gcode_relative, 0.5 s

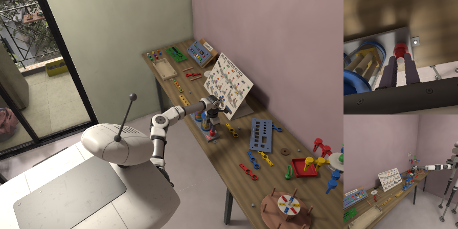R 818 286 96, 1 1 -100, -25 -97 -2, 15. Base. Camera 48 -523 1334, 37 61 -70, 80 -59 -10

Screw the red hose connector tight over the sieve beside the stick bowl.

G91 G1 X0.0 Y0.0 Z-0.3 A0.0 B0.9 C-63.4 S8.4
